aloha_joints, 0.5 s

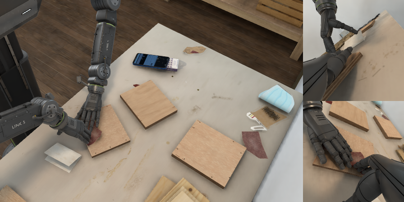R joints 60 36 -111 111 28 -49 63, 351 -51 36, -21 -8 -98, 75 62 -21, 81, tips 13 -11 103, 18 89 104, 3 89 106, -11 90 102, -24 88 86. L joints 13 43 -74 94 -15 2 49, 318 49 -29, 13 -38 -92, -49 78 -39, 25, tips 47 -87 63, 22 -120 81, 4 -128 85, -14 -122 82, -34 -105 70. Torso joints 862. Camera 865 -380 978, -32 52 -79, 81 58 5
[0.232, 0.748, -1.286, 1.644, -0.266, 0.036, 0.847, 0.30, 0.047, -0.087, 0.063, 0.022, -0.120, 0.081, 0.004, -0.128, 0.085, -0.014, -0.122, 0.082, -0.034, -0.105, 0.070, 1.052, 0.622, -1.944, 1.943, 0.486, -0.859, 1.107, 1.00, 0.013, -0.011, 0.103, 0.018, 0.089, 0.104, 0.003, 0.089, 0.106, -0.011, 0.090, 0.102, -0.024, 0.088, 0.086, 0.862]

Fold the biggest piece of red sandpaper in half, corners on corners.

[0.243, 0.807, -1.314, 1.757, -0.242, -0.065, 0.871, 0.30, 0.047, -0.087, 0.063, 0.022, -0.120, 0.081, 0.004, -0.129, 0.086, -0.017, -0.110, 0.093, -0.034, -0.104, 0.070, 1.021, 0.604, -1.947, 1.890, 0.468, -0.829, 1.103, 1.00, 0.013, -0.011, 0.103, 0.018, 0.089, 0.104, 0.003, 0.090, 0.106, -0.011, 0.090, 0.102, -0.023, 0.088, 0.085, 0.861]
